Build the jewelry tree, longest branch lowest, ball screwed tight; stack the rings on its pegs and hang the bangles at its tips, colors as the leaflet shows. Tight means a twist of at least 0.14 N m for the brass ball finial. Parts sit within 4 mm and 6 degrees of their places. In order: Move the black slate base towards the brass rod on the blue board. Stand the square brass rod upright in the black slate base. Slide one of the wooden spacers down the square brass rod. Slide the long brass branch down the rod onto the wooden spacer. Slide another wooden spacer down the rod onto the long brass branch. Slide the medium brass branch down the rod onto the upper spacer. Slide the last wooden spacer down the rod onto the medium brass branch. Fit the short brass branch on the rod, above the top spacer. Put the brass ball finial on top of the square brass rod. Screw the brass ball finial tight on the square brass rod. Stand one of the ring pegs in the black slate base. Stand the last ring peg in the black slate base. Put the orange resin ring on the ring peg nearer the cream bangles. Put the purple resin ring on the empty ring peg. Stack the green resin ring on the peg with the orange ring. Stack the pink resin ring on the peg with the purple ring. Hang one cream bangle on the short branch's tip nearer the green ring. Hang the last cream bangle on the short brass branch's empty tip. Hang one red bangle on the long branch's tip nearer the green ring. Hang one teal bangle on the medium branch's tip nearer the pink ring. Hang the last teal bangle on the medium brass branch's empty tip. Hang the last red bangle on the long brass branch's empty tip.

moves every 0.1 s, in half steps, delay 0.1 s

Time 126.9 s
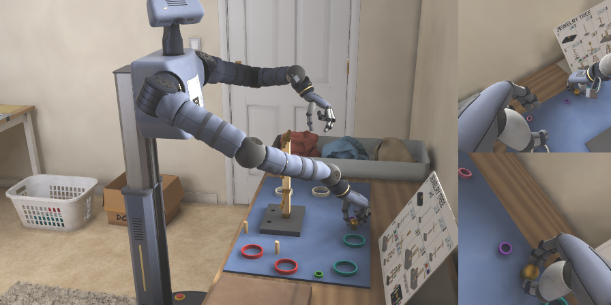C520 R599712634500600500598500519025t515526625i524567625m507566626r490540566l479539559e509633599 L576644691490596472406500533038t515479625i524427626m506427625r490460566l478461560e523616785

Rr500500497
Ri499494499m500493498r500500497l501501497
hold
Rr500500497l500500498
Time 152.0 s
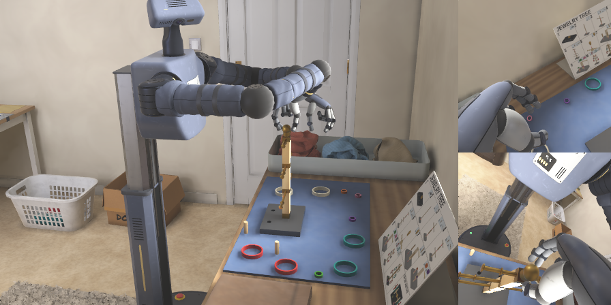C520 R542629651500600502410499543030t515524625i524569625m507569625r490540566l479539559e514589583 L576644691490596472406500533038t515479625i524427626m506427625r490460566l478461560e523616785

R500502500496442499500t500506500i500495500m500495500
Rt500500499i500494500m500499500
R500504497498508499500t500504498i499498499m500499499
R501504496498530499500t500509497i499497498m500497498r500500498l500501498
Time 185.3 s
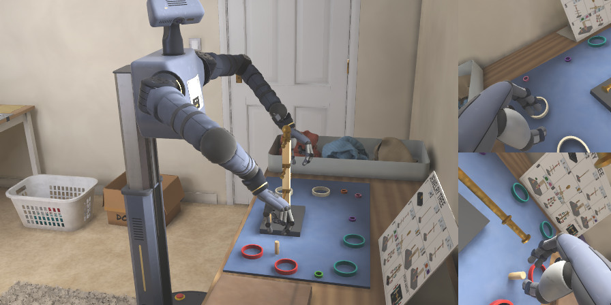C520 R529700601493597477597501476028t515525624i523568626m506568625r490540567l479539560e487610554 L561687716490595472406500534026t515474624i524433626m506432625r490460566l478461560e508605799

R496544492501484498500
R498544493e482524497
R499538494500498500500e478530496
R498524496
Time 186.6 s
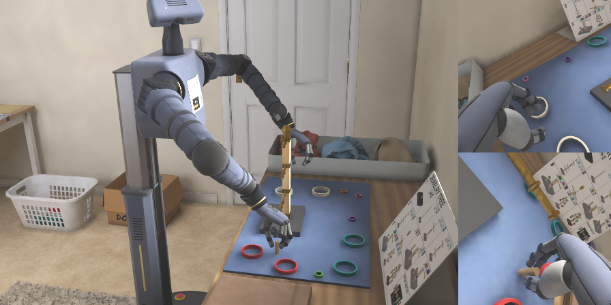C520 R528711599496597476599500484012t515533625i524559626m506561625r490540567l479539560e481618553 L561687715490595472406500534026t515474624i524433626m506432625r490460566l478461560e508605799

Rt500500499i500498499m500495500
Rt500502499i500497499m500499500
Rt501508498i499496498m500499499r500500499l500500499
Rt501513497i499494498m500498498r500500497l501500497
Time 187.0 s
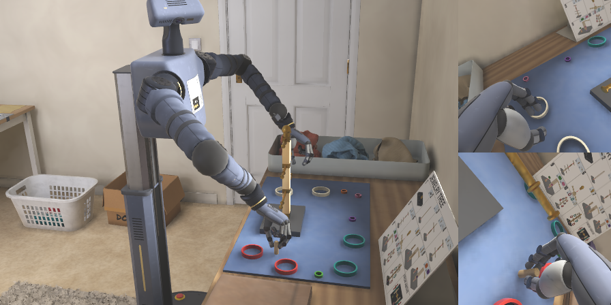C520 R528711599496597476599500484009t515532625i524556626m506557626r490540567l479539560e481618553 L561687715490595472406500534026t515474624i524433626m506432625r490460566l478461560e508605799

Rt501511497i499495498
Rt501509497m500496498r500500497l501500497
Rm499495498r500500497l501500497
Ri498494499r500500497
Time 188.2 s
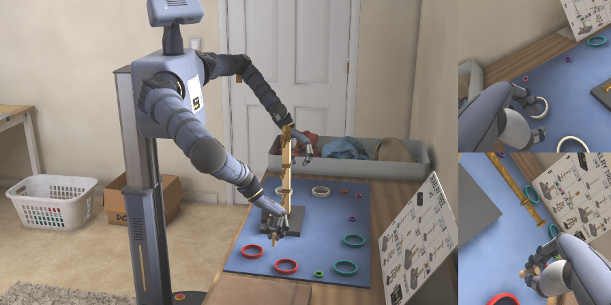C520 R526704601496597476599500487006t515535624i524555626m506558625r491541558l479540552e480616551 L561687715490595472406500534026t515474624i524433626m506432625r490460566l478461560e508605799

R431494581500478500500i498493497e522528527
R441498588500478500500r500501499e531538539
R456498595500478500500t502511496m500494497l500501500e543542553
R481498598500480500500e553538565
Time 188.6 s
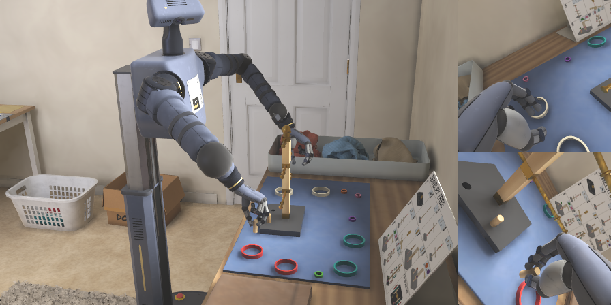C520 R511701621501597476600500504006t514535624i524554626m506558625r490542557l478541551e485622557 L561687715490595472406500534026t515474624i524433626m506432625r490460566l478461560e508604799

R507500600500482500500e559530575
R535500597500484500500e559518575
R554500591502486501500e551508571
R564500584502488501500e548498566
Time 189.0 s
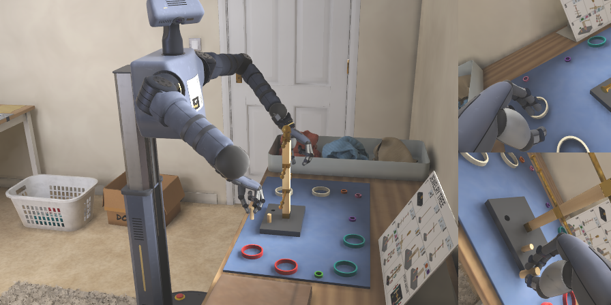C520 R512700643505597476598500518006t515535624i524554625m506557625r490542556l478542551e497630573 L561687715490595472406500534026t515474624i524433626m506432625r490460566l478461560e509604799

R566502578500490500500e543494565
R562504570500492500500e534496558
R552508560501494498500e525498549
R534518538501494498500
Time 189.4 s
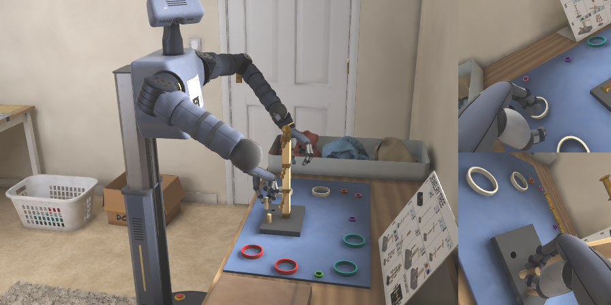C520 R526700660506597476597501526006t515535624i524554625m506557625r490542556l478542551e506630588 L561687715490595472406500534026t515474624i524433626m506432625r490460566l478461560e509604799

R518526519
R506520505
R500508500
hold
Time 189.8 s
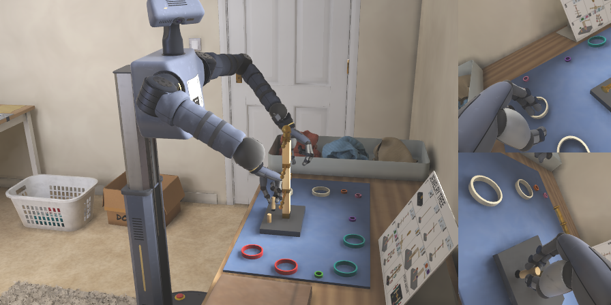C520 R531704666507597477596500528006t515535624i524554625m506557625r490542556l478542551e508631593 L561687715490595472406500534026t515474624i524433626m506432625r490460566l478461560e508604799

hold
R498504499506500499500
R497506498511500498500
R497506498512500497500
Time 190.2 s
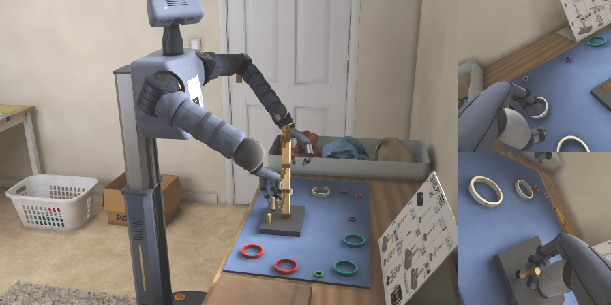C520 R531704666507597478596499528006t515535624i524554625m506557625r490542556l478542551e507632592 L561687716490595472406500534026t515474624i524433626m506432625r490460566l478461560e508604799

R498506499511500496500
R500510497507500498500
R500514500
R500516500
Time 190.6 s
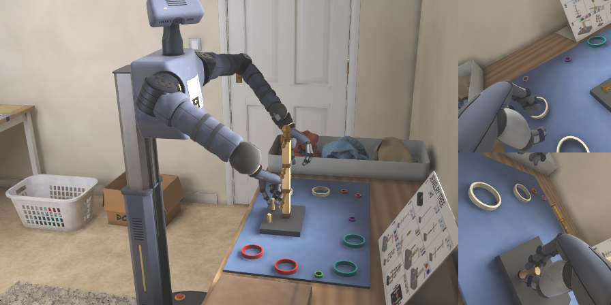C520 R530705666509599485596495528006t515535624i524554625m506557625r490542556l478542551e505633589 L561687715490595472406500534026t515474624i524433626m506432625r490460566l478461560e508604799

R500514500
R500508500
hold
hold
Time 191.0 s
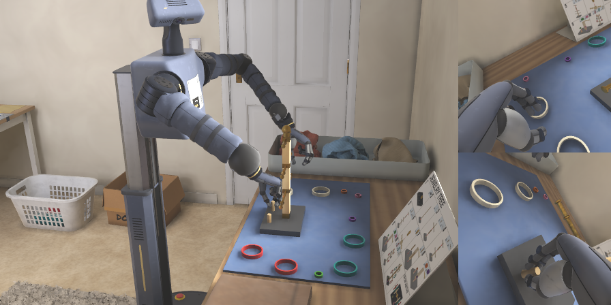C520 R530708666509599486596495528006t515535624i524554625m506557625r490542556l478542551e504634589 L561687715490595472406500534026t515474624i524433626m506432625r490460566l478461560e508604799

R500506500
R500510500
R500512500e505496504
R500512500
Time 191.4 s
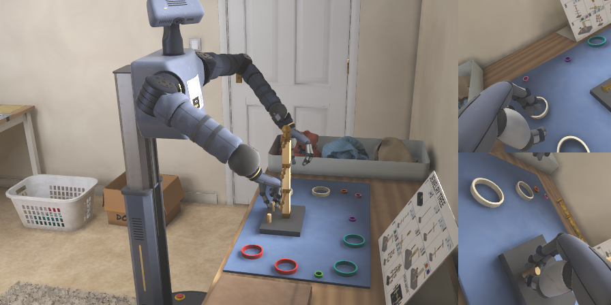C520 R530709666509599486596495528006t515535624i524554625m506557625r490542556l478542551e504635589 L561687715490595472406500534026t515474624i524433626m506432625r490460566l478461560e508604799

hold
hold
hold
Lt500504501i500494501m500504498
Lt500516502i498482502m499516486
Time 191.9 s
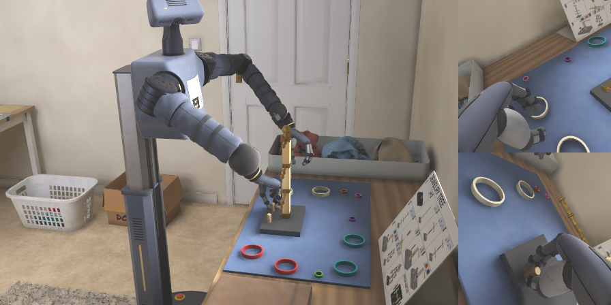C520 R530710666509599486596495528005t515535624i524554625m506557625r490542556l478542551e504635590 L561687715490595472406500534026t515474624i524433626m506432625r490460566l478461560e508604799

Lt500529501i495471501m499523469
Lt500532498i495471498m500519457
Lt500524497i494480496m501508466
Lm501502484
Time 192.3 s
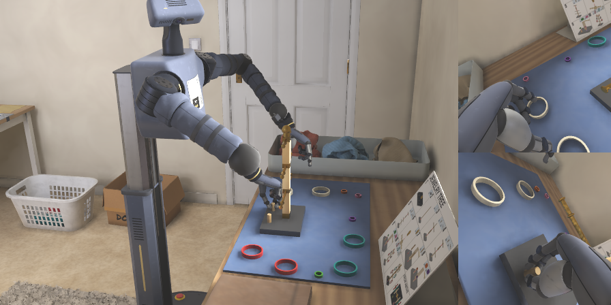C520 R530710666509599486596495528005t515535624i524554625m506557625r490542556l478542551e504635590 L561687715490595472406500534049t515494626i521409628m505453602r490460566l478461560e508604799

Lm501500495
Lm500499497
Rt502509497i499496498m500496498r500501500 L503504500500498500500t500492501i499504501
Rt500503499i500499499m500499499 L518510496500490500500t500485501i499511501
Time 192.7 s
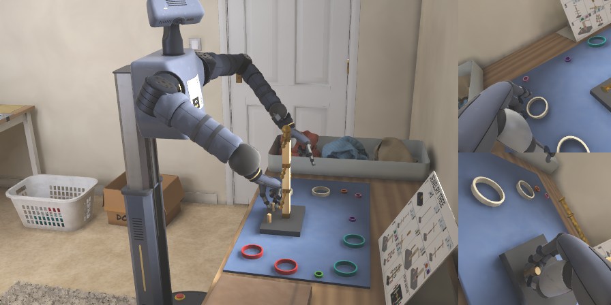C520 R530710666509599486596495528005t515535624i524554625m506557625r490542556l478542551e504635590 L561687715490595472406500534071t515512623i516395624m506457576r490460566l478461560e508604799

Rt500499500i500501500m500501500r500499500 L536520492497480500500t500485499i499511501
Rt500498500i500502500m500502500r500499500 L554528491496472499500t500488494i500513496
Rt500497500i500503500m500503500 L567532491496466499500t500488487i500512489
Rt500496500i500504500m500504500 L571534489496464499500t501489485i501513483
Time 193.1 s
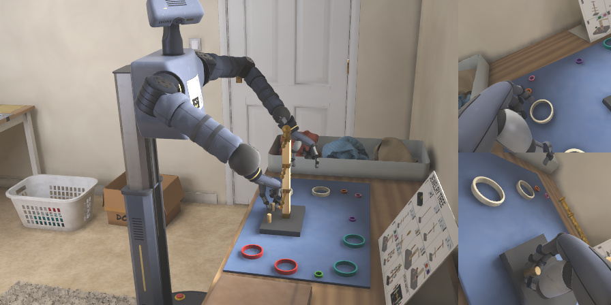C520 R530710666509599486596495528009t514534624i524556625m506559625r490542556l478542551e504635590 L569690714494595469402501521048t515495622i515409625m506456574r490460566l478461560e512608796

Rt500492500i500511500m500508500r500500503l501498502 L570534488496462499500t501490488i501510486
R500500500t500494500m500506500r500499504l501497503 L570534488496462499500i501510493
R500496500i499507500r500499507l501498506 L571534489496462499500t500494498i500503499e536532452
R499476502l500499505 L571534489496462499500t500498499i500501500
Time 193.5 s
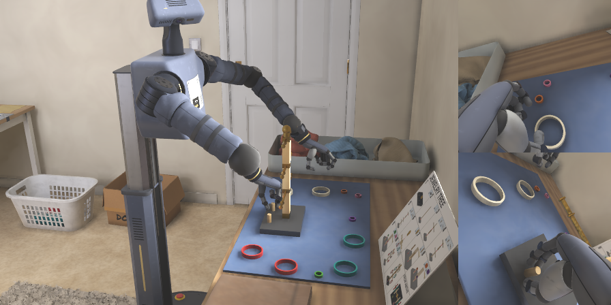C520 R530710666509599486596495528024t514527624i524565625m506566625r490541559l479540553e504635590 L585697712503594465400501493027t516482607i516425608m506456574r490460566l478461560e519617787

R493454502t501500500r500500504 L570532488496464499500t500496499i500502499m500500499r500500499l501499499
R477440487504504501500l500500502 L561534489498466499500t500499500i500503500m500501500r500500501l501500500
R457438470506506502500r500500502l500500502e494472455 L553530490498470499500t500501500i500502500r499500500
R444450448509508502500e480474437 L536530492498480499500t500499500i500503499m500500499r500500499l500500499
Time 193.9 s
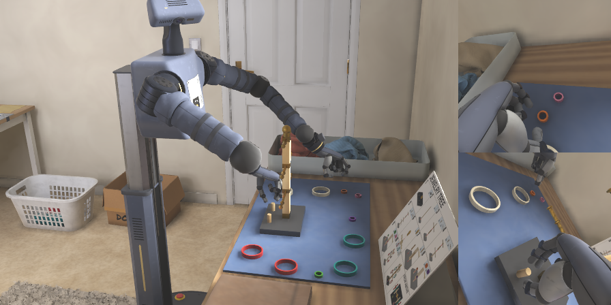C520 R529702666509599487596495528026t515526624i523568625m506567625r490541564l479539558e504632587 L599704709512593464405500469022t516478606i517427607m506456574r490460565l479461559e526625775

R439464431512512501500e462478421 L522528494498488499500t501500500i500501500m500499500r500499500l500500499
R454470418513514502500e446472406 L511518498t501499500i500500501r500500501l500499500
R474470408515512504500e433454396 Li500499500m500500501r500500501l500500501
R491470403515512504500e421440395 Li500499500
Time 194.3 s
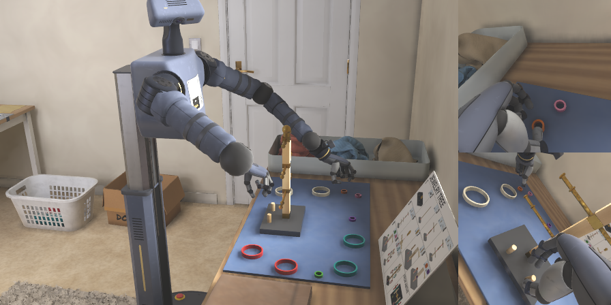C520 R517691651507600495598494519026t515526624i523568625m506567625r490541566l478539559e496627570 L607710708517592464410499456020t517478606i517429608m506456574r490460566l479461559e529630768

R502470401515514504500e409434401
R508470400515514504500e400430414
R512470401513512502500
R514470402513512502500
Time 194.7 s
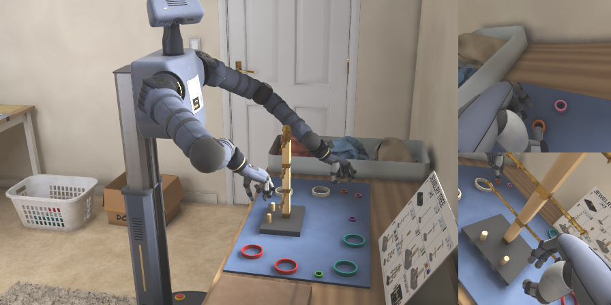C520 R516683630505600506600495508026t515526624i523568625m506567625r490541566l478539559e477613548 L607710708517592465410500456020t517478606i517428608m506456574r490460566l479461560e529630768

R517472405513512502500
R520472405513512502500
R521472403513512502500
R521472403513512502500
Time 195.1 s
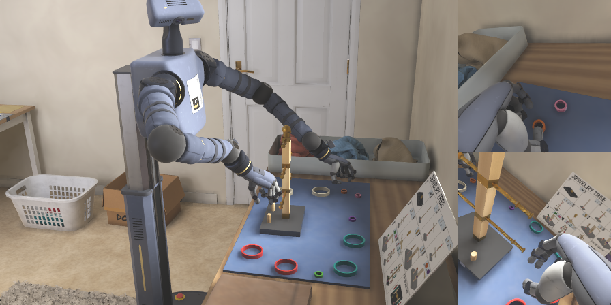C520 R520676609504599516600497499026t515526624i523568625m506567625r490541566l478539559e453601538 L607710708517592465410500456020t517478606i517428608m506456574r490460566l479461560e529630768

R522474404513512502500
R521476413512512501500
R520478425512510501500
R513484442509508502500
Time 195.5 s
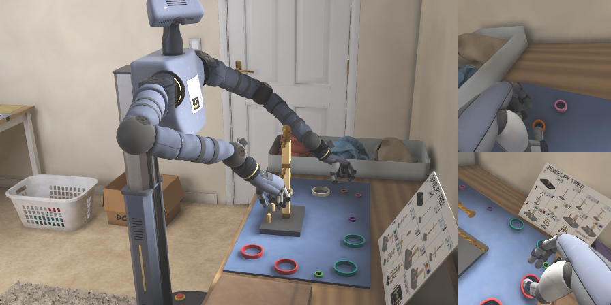C520 R525670589504597525599499490026t515526624i523568625m506567625r490541566l478539559e436595537 L607710708517592465410500456020t517478606i517428608m506456574r490460566l479461560e529630768

R510490460504506501500
R506496479
R502500494500500500500
hold
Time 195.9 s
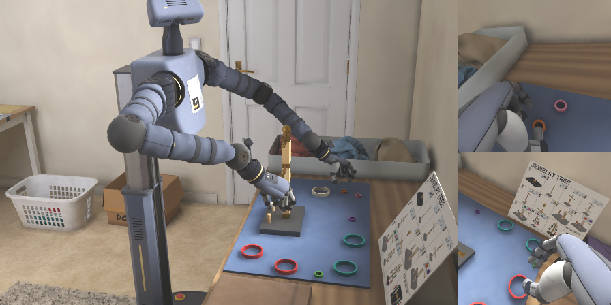C520 R527667579504596529599500485026t515526624i523568625m506567625r490541566l478539559e432594537 L607710708517592465410500456020t517478606i517428608m506456574r490460566l479461560e529630768

hold
hold
hold
R499504502
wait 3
L500528500500496500500
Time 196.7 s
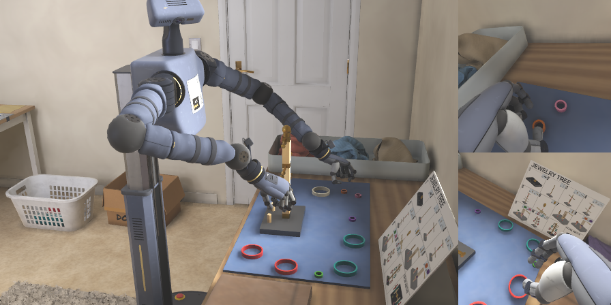C520 R527667579504596529599500486026t515526624i523568625m506567625r490541566l478539559e432594537 L607710708517592465410500456020t517478606i517428608m506456574r490460566l479461560e529630768

L500550500500494500500
R500504500 L500554497500496500500
L501546498
L500528500
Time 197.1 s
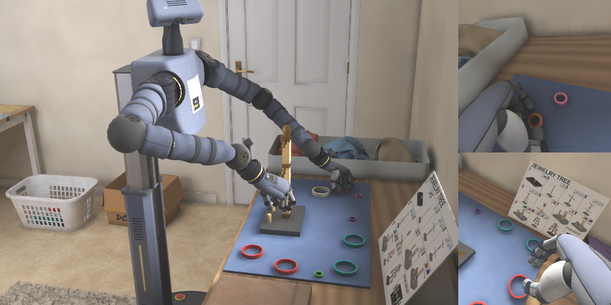C520 R527667579504596529599500486026t515526624i523568625m506567625r490541566l478539559e432594537 L607719708518592465411500454020t517478606i517428608m506456574r490460566l479461560e528635764

hold
hold
Lt500496500i500504500
Lt500495500
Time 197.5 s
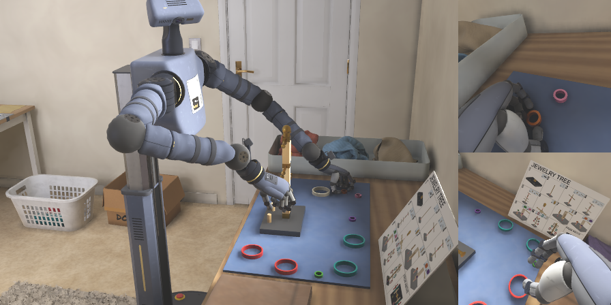C520 R527667579504596529599500486026t515526624i523568625m506567625r490541566l478539559e432594537 L607721708518592465411500454020t517478606i517429607m506456574r490460566l479461560e528636763

Li500505500
Li501505500
hold
Lt500498500i501505500
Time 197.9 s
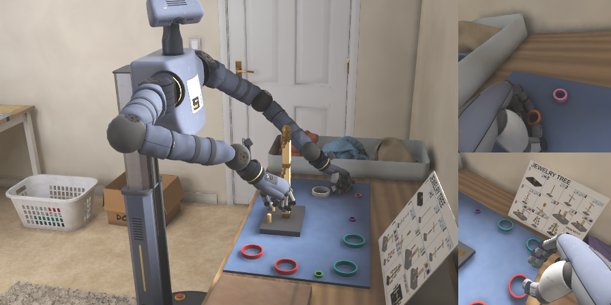C520 R527667579504596529599500486026t515526624i523568625m506567625r490541566l478539559e432594537 L606721708518592465411500454013t518473606i518434607m506457574r490460566l479461560e528636763

Lt499502500i499500500
Lt499499499i500502499m500500499r500500498l500500499
Lt499498499i500502499m500500497r500500497l501500497
Lt500496499i501503499
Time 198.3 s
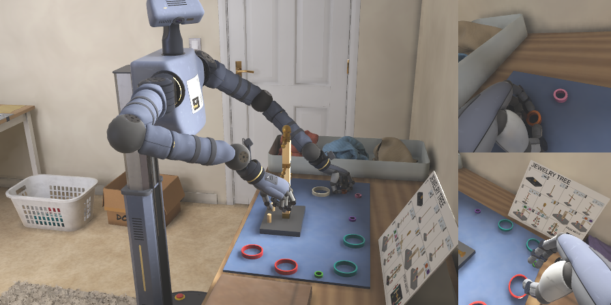C520 R527667579504596529599500486026t515526624i523568625m506567625r490541566l478539559e432594537 L607721708518592465411500454013t517474606i518436607m506456574r490460565l478461559e528636763

L500504500i500504499m500500497r500500497l501499497
Lt500499500i500503499m500500497r500500497l500500497
Lm500500497l500500498
L500500500t500499500m500500497r500499498l500499498e506490505
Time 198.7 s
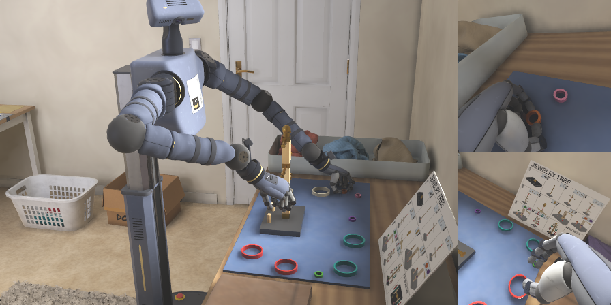C520 R527667579504596529599500486026t515526624i523568625m506567625r490541566l478539559e432594537 L607721708518592465411500454011t518472606i518436607m506456570r490460561l479460555e528636763

L496480499e509478514
L487458498m500499498r500499498e504472528
L455456493m500500499r500499499
L421470488500504500500m500500501
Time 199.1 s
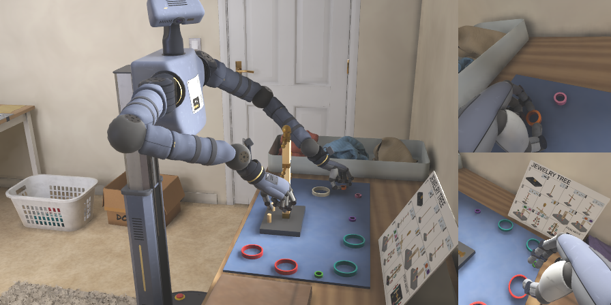C520 R527667579504596529599500486026t515526624i523568625m506567625r490541566l478539559e432594537 L604714708518592465411500454011t518472606i518436607m506456567r490459560l479459554e528633766

L404482485r500500501l500500501
L399492484500504500500m500500501e474496538
L399498484500506500500r499500500e476498532
L399498484t500498499i501504499m500500499l500500499e474502528
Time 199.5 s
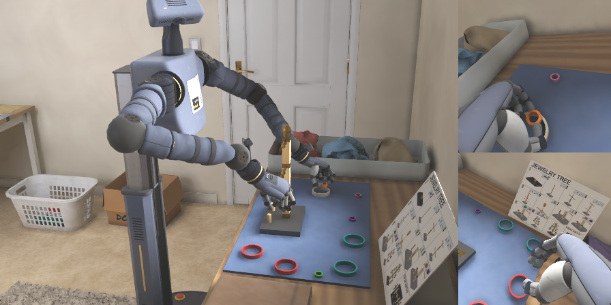C520 R527667579504596529599500486026t515526624i523568625m506567625r490541566l478539559e432594537 L583710705517592465410500456011t518472607i518436607m506456568r490459560l478459555e522632775

L398496483499504502500m500500498r500499498e476504522
L398496483499506502500r500499498l500500498e477506517
L400496479500506500500m500499498e479512511
L401496475500506500500e482516504
